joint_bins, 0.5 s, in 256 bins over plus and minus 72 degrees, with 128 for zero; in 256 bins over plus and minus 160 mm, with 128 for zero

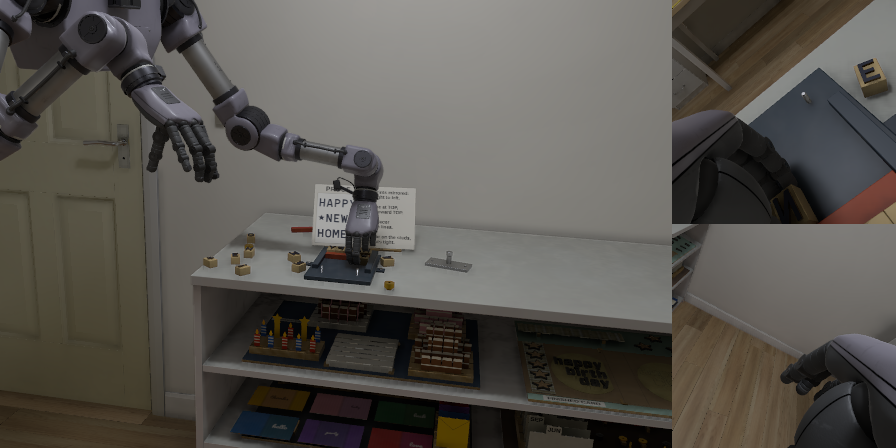R joints 12 36 131 -147 99 -157, 430 -247 345, 0 0 -100, 100 0 0, 96, tips 15 -12 123, 26 105 124, 5 106 125, -16 106 122, -40 102 103. L joints 23 18 59 42 -82 -89, 484 381 34, -4 21 -98, -23 95 21, 28, tips 16 -26 124, 22 -69 125, 5 -69 126, -12 -43 56, -28 -40 51. Torso joints 783. Base. Camera 1122 -1139 558, -40 88 -26, 90 42 4

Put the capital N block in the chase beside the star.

128 128 128 128 128 128 255 128 128 128 128 128 128 128 128 128 128 128 128 128 128 128 128 128 128 128 128 128 88 128 134 128 128 124 128 128 124 128 128 129 128 128 129 128 128 128 128 128
